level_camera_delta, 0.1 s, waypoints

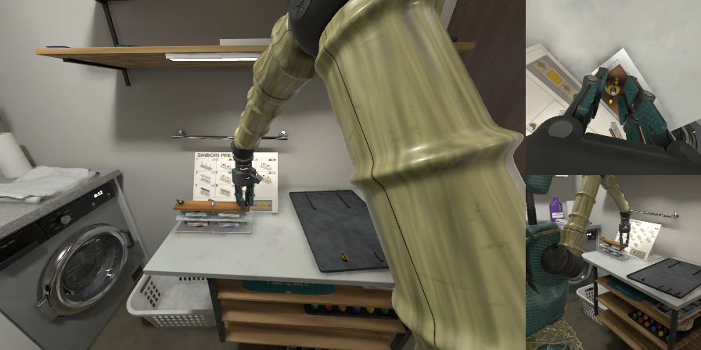R -74 406 608, -1 100 -1, -82 -2 -57, 28. Base. Camera 539, 0 42 91, 100 0 0

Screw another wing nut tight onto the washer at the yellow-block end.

R500501500500464500518
